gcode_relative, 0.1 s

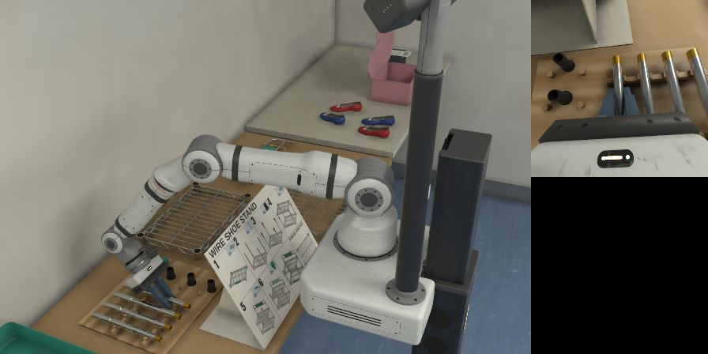R 556 180 23, -64 3 -77, 4 100 1, 15. Base. Camera -276 1255 1196, 37 -77 -51, -91 -42 -3

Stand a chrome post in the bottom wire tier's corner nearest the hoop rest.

G91 G1 X0.1 Y0.8 Z11.9 A-0.1 B0.2 C0.0 S0.3
